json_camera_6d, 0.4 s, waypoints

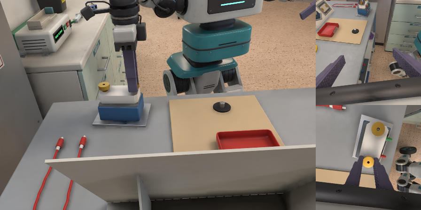R -65 -56 725, 6 84 55, 0 -55 84, 27. L 481 -245 802, -77 61 18, -28 -58 76, 128. Camera 449, -6 -84 -55
{"right": {"position": [-0.065, -0.056, 0.725], "rotation": [-0.998, 0.049, 0.029, -0.002, -0.547, 0.837], "gripper": 0.027}, "left": {"position": [0.481, -0.245, 0.802], "rotation": [-0.568, -0.540, -0.622, -0.281, -0.583, 0.763], "gripper": 0.128}}

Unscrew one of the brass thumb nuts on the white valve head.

{"right": {"position": [-0.065, -0.056, 0.725], "rotation": [-0.666, 0.439, -0.603, -0.744, -0.329, 0.581], "gripper": 0.017}, "left": {"position": [0.481, -0.245, 0.803], "rotation": [-0.568, -0.540, -0.622, -0.281, -0.583, 0.762], "gripper": 0.128}}
